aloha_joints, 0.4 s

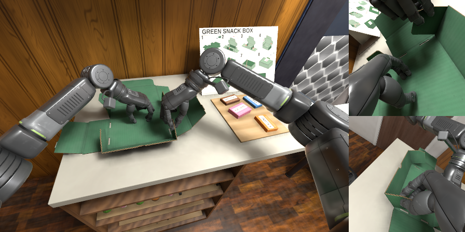R joints 89 42 -69 90 114 -79 -41, 492 -119 77, -12 5 -99, 1 100 5, 0, tips 16 41 124, 25 53 126, 1 53 125, -9 40 59, -21 39 53. L joints 83 12 -61 62 87 -75 -40, 600 -16 17, 1 0 -100, -13 99 0, 35, tips 15 -22 124, 23 -72 125, 6 -71 125, -10 -40 66, -22 -39 60. Torso joints 180. Base. Head -14 34. Camera 159 -22 446, 70 -20 -69, -24 -97 4
[1.456, 0.218, -1.073, 1.088, 1.517, -1.301, -0.699, 0.36, 0.015, -0.022, 0.124, 0.023, -0.072, 0.125, 0.006, -0.071, 0.125, -0.010, -0.040, 0.066, -0.022, -0.039, 0.060, 1.554, 0.731, -1.196, 1.564, 1.986, -1.379, -0.720, 0.00, 0.016, 0.041, 0.124, 0.025, 0.053, 0.126, 0.001, 0.053, 0.125, -0.009, 0.040, 0.059, -0.021, 0.039, 0.053, 0.180, 0.000, 0.000, 0.000, -0.249, 0.601]

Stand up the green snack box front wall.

[1.443, 0.213, -1.091, 1.081, 1.501, -1.299, -0.700, 0.43, 0.016, -0.021, 0.125, 0.025, -0.083, 0.127, 0.006, -0.071, 0.125, -0.010, -0.040, 0.066, -0.021, -0.039, 0.060, 1.575, 0.542, -1.217, 1.151, 2.091, -1.592, -0.784, 0.00, 0.018, 0.073, 0.107, 0.019, 0.034, 0.117, 0.005, 0.039, 0.116, -0.010, 0.041, 0.057, -0.021, 0.040, 0.051, 0.179, 0.000, 0.000, 0.000, -0.249, 0.601]
